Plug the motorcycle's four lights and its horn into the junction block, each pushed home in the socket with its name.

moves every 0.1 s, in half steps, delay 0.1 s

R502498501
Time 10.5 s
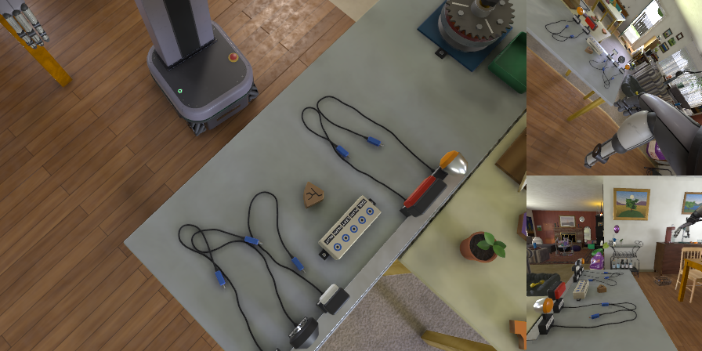C574 R381682381500600500558500419081t513490603i518589604m503590605r489590602e427624436

B503499502
B509495506
B519490511
B529484517
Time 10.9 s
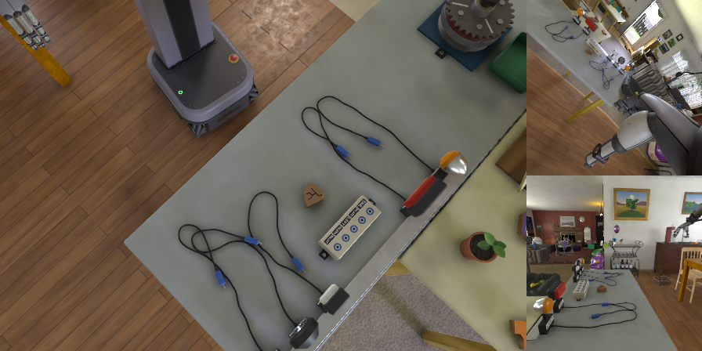C574 R383681379500600500559500419081t513490603i518589604m503590605r489590602e428624434

B539480523
B546476528
B552474531
B556472533
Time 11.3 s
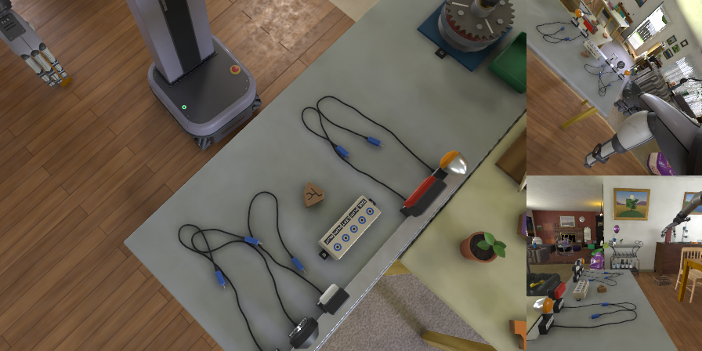C574 R397682352500600500566500425081t513490603i518589604m503590605r489590602e437624410

B560470535
B562469537
B562470537
B559471536
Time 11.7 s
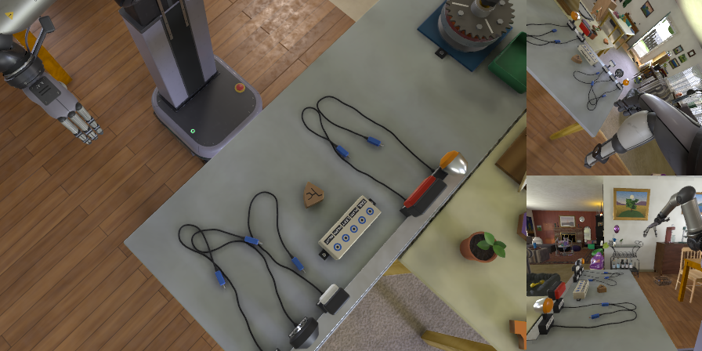C574 R418682320500600500573500432081t513490603i518589604m503590605r489590602e452624383

R503498505 B555472533
B550474530
B544478527
B537482522
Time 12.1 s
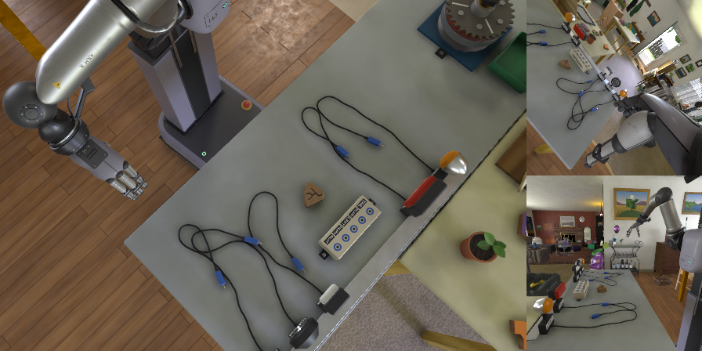C574 R437682298500600500579500438081t513490603i518589604m503590605r489590602e464624366

B528486517
B518490511
B508495505
hold
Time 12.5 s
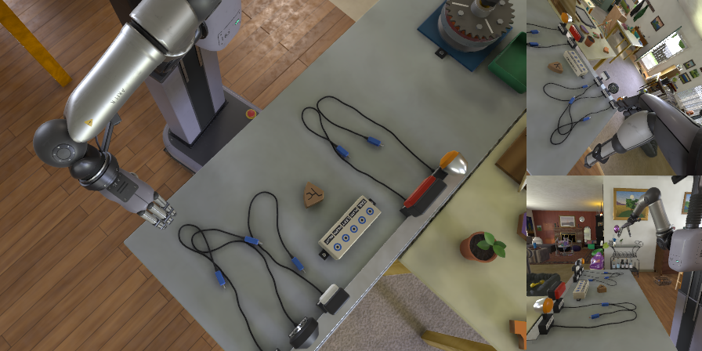C574 R448682286500600500581500442081t513490603i518589604m503590605r489590602e473624354

hold
hold
hold
hold
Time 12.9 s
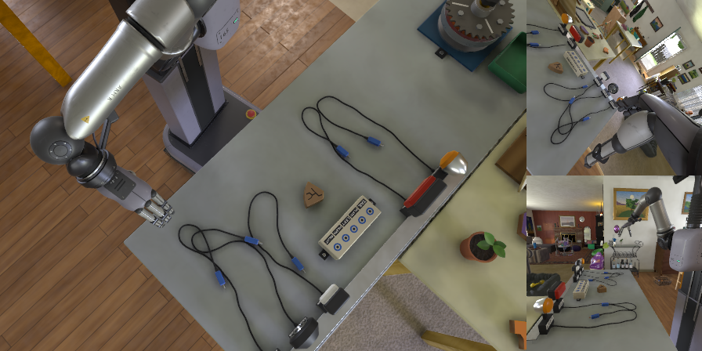C574 R447682287500600500581500442081t513490603i518589604m503590605r489590602e473624354

hold
hold
hold
E500513
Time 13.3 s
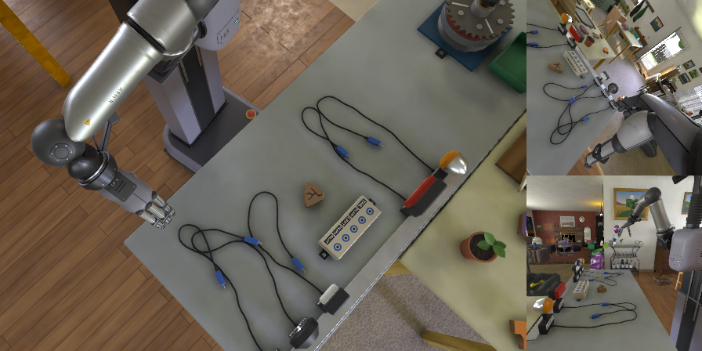C574 R447682287500600500581500442081t513490603i518589604m503590605r489590602e473624353

E500534
E500553
E500553
hold
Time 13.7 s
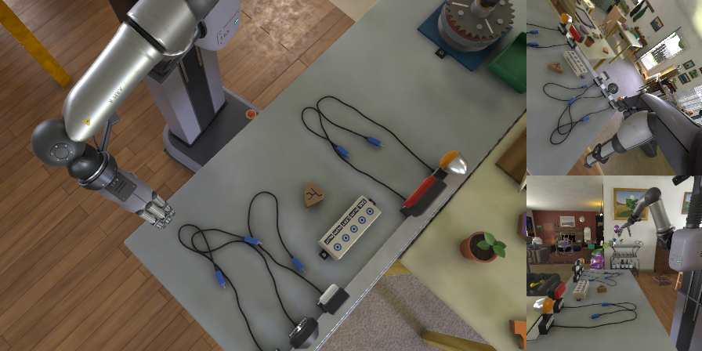C574 R447682287500600500581500442081t513490603i518589604m503590605r489590602e473624353

hold
hold
hold
hold
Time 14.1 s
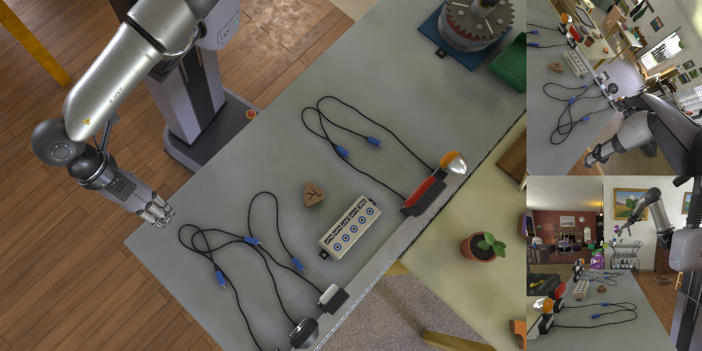C574 R447682287500600500581500442081t513490603i518589604m503590605r489590602e473624353

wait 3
Ri499500500m500489500r500496501
Ri497500500m500467492r500476499
Ri496500500m501452473r501449481
Ri496500500m502460461r502450459
Rm502479465r503470459
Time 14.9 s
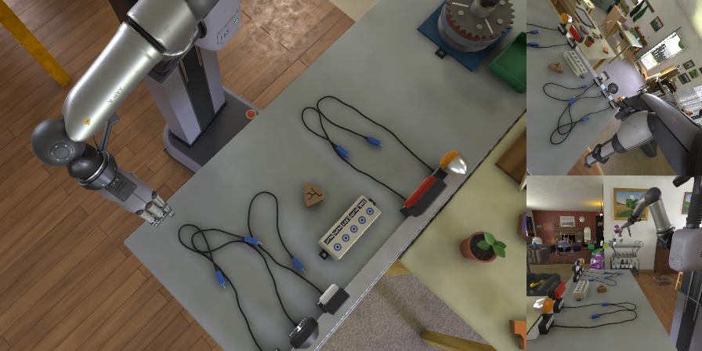C574 R447682287500600500581500442071t513490603i515589604m503558597r488564601e473624353

Rm501494481r502492471
hold
Rr500499495
R508502506500498500500t500506501i500493501m500500499r500500498
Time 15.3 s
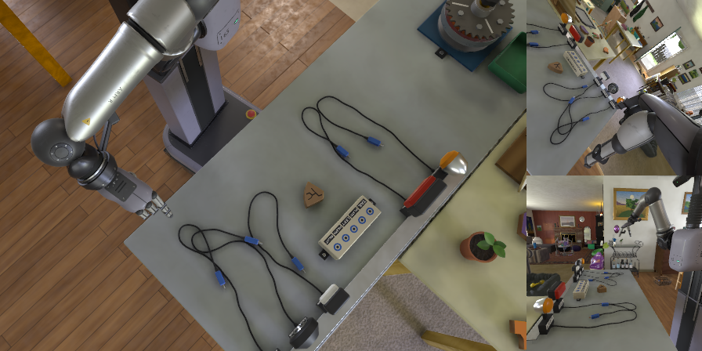C574 R447682287500600500581500442060t513490603i513588604m505537563r492534558e473624353

R525512512499492501500t500511501i500488501
R550528524497482503500t500513501i500488501r500500499
R581546536494472503500t500513500i500493499
R605560547494464503500t500512500i500493499
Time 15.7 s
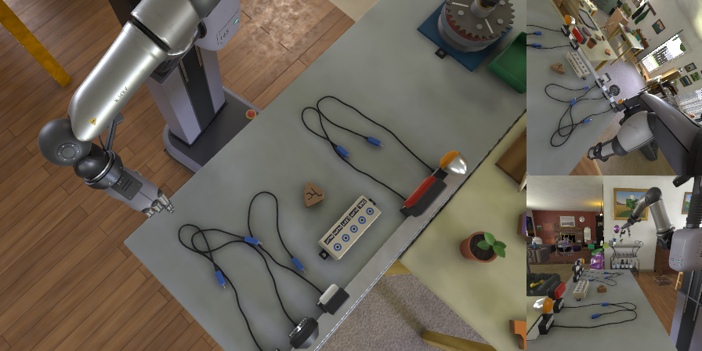C574 R452685289499600499585500447042t513501605i513575606m505537562r492534556e477625356

R623570555494458503500t500513500i500491500
R630576559493454504500t500502500e545516554
R634580561493452504500t500509499i500492499m500500499r500500499e515500557
R634580563493452504500t500499500i500498500m500499500r500501500e486486552
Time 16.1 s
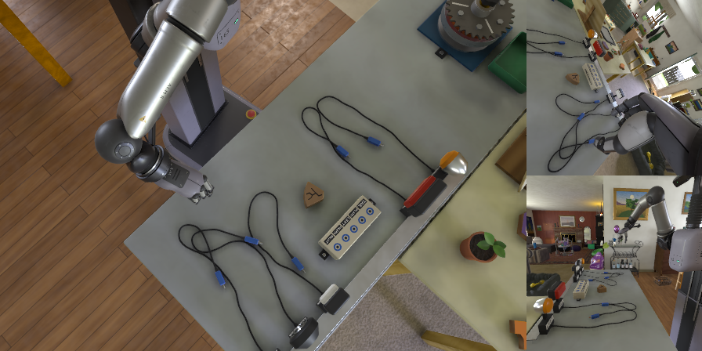C574 R469695296498600496594500465027t513512605i513567606m505537562r492533556e484627362

R634578563493452504500t500503500i500497500e473480539
R634576563493452504500t500506499i500492499e482488522
R635576562490452501500t502524494i503475493m500500498r500500498e486492505
R635578565487450498500t500502500i500498500m500501500r500499500e483494485
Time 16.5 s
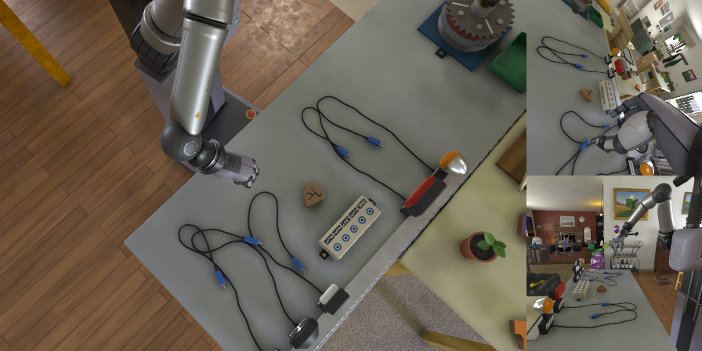C574 R491708306497600491600502492021t513515604i513562605m505536562r492534555e482625370

R634580566483450494500i499508501e485496470
R631578569478450488500e489500456
R628578572472450482500e509510451
R627580576468450478500e527522450
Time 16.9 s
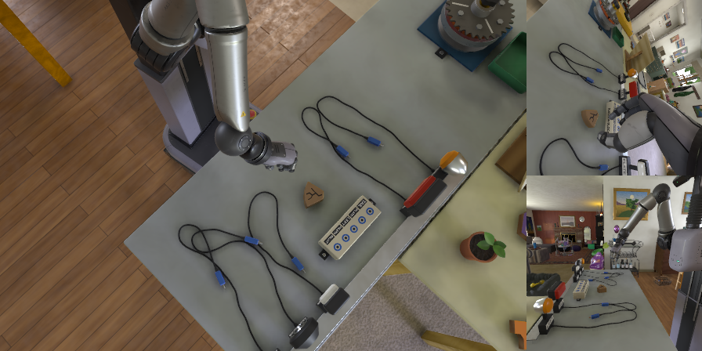C574 R513722316502598482598501520017t513519604i513560605m505537562r492533555e480625367

R625582577464450476500t500499500e551538455
R624582576463450475500e562552452
R624582573464450473500e568564450
R621586570464452473500e571576447
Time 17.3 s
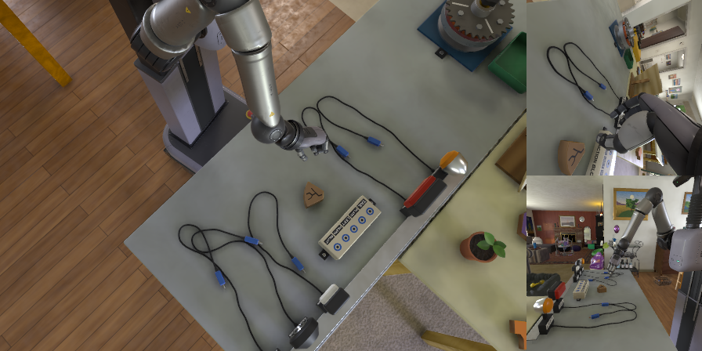C574 R534735328521592467588497547020t513517604i513562605m505537562r492533555e487630359

R610590561467454476500e573590455
R589592551469458479500e569594460
R556584533478466485500e553586463
R528570518486478491500e539570471
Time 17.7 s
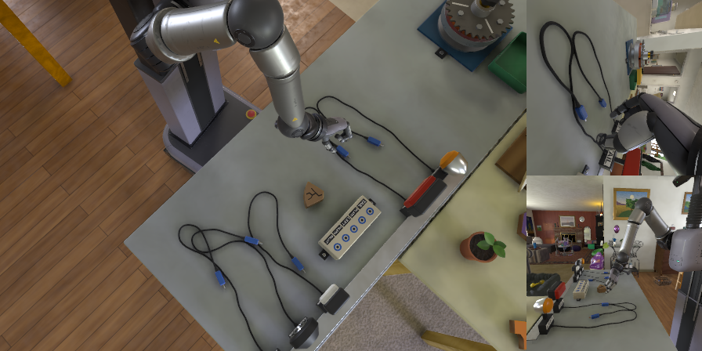C574 R553749338542581459572498570020t513517604i513562605m505537562r492533555e498643352

R510548505493488496500
R503528500496494498500
R500512500
hold
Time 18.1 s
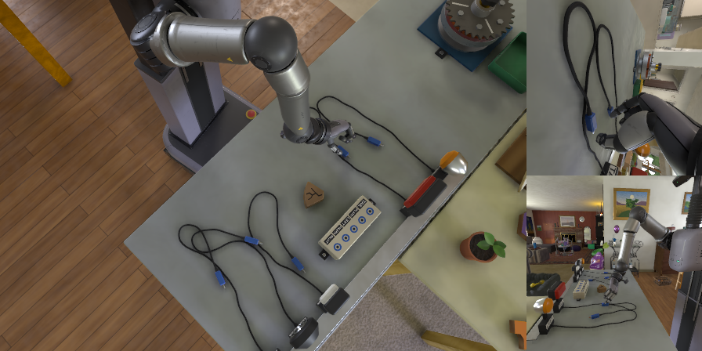C574 R557759340549577459564500577020t513517604i513562605m505537562r492533555e504653348

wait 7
R500498503
hold
hold
R497510503500504500500t500505500i500496500e504508499
R496520501500508500500e506518492
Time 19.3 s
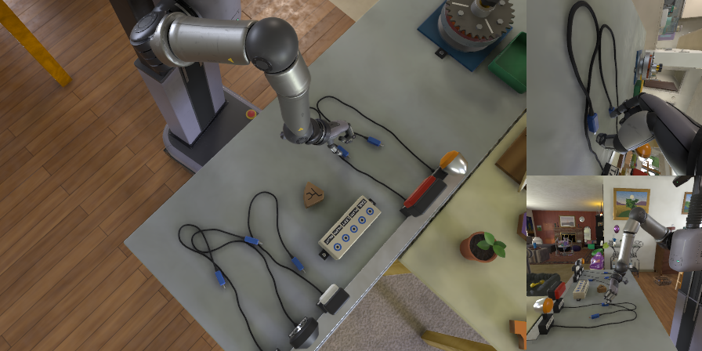C574 R557760340549577459564500577020t513517604i513562605m505537562r492533555e504653348

R494528503500510500500i500496500e506524483
R497528503500510500500t500504500i500496500e506526483
R499522501t500503500i500496500
R499516501t500503500i500496500
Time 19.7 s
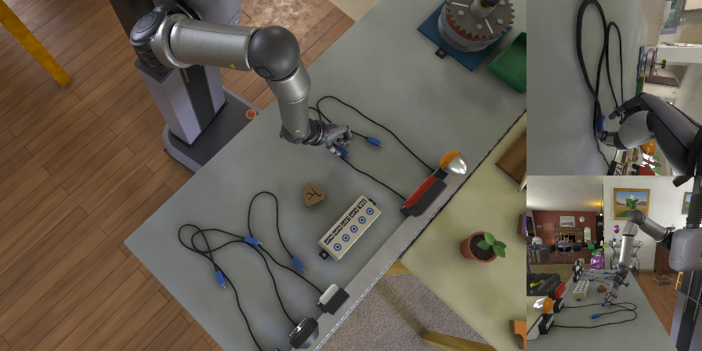C574 R556764340547577456568500573012t513522604i513558605m505537562r492533555e505656346

R499508501t500503500i500496500
Rt500503500i500496500
R500502503t500504500i500496500
Rt500504500i500496500
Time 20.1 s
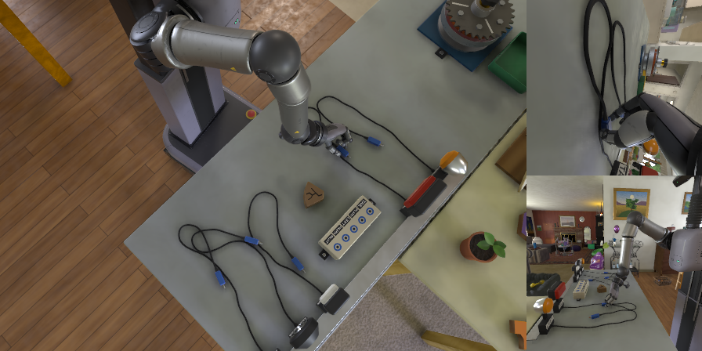C574 R556765340547577456568500573007t512525604i513553605m505537562r492533555e505658346

Rt500504500i500495500
Rt501505500i501497500
Rt501505499i501495499
Rt502512497i502490497m500500498r500501498
R503492497504502499500t502517494i502484494m500500497r500500497
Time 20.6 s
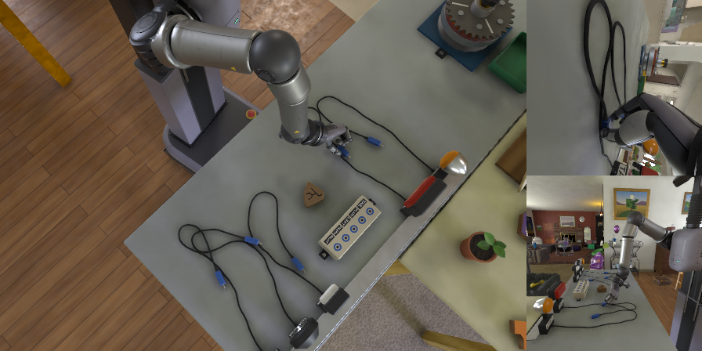C574 R556766340547577456568500573004t512527605i513550606m505537562r492533555e506658346

R503476492513508499500
R506454483524518499500m500500497r500500498
R509432472538528500500i503485494r500500498
R511424462550536500500m500500497r500500498
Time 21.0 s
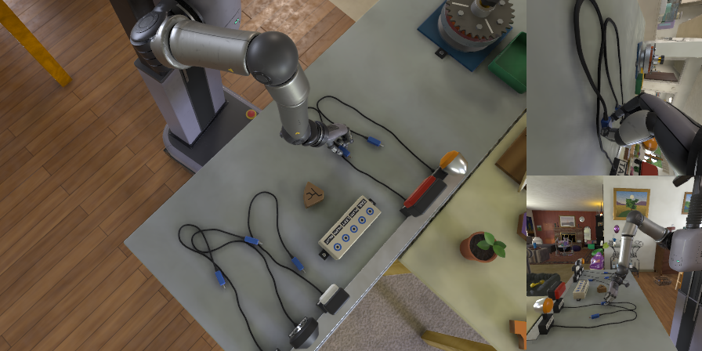C574 R557763339545579459571496570002t512528605i513550606m505537559r492534552e503656343

R514426454557540502500
R517438445559542502500m500500497r500500498
R519452441559544502500
R519462438561544500500
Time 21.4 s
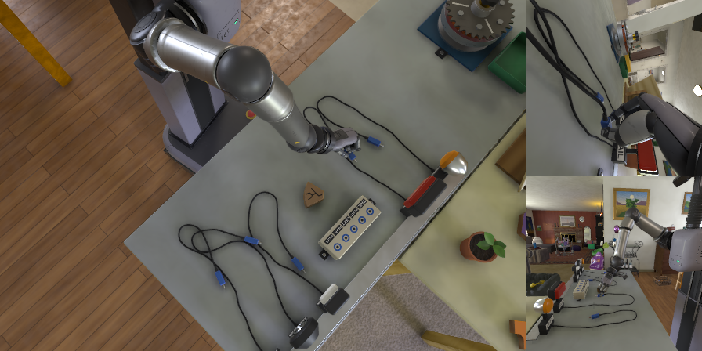C574 R558752332537589475584478549002t511529604i514549606m505537556r492534550e490650331

R517468437561544500500t504515495m500500498r500501498
R519470435561544500500
R519470435561544500500
R519470435561544500500
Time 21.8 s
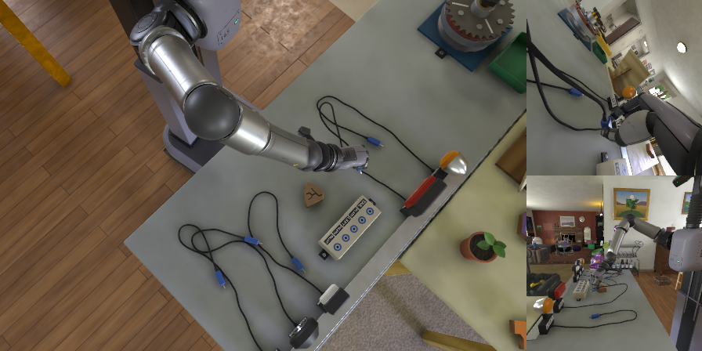C574 R562745322533594502593467513002t512528605i514549606m505537554r492535548e473660313

R516470435561546500500t503516495m500501499r500501499
R515472434559546502500
R515472434559546502500
R516472435561544500500
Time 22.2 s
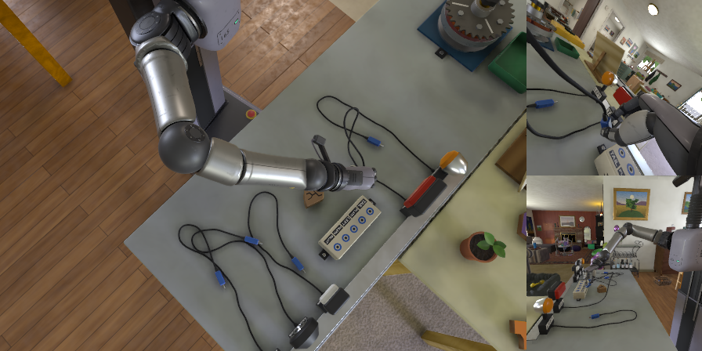C574 R565741311536590525592469477003t512528605i514549606m505538553r492535547e462674305

R515472437561544500500
R516484438559544499500
R515504440557542499500
R514524448551538499500
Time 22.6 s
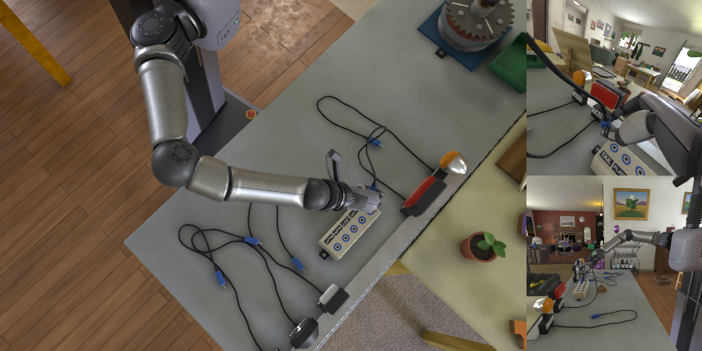C574 R567737302543580542584481450003t512528605i514549606m505538553r492536547e460681304

R511538456541530500500
R509538469530522499500
R505528482517514500500t504516494r500501500
R503516492508508500500
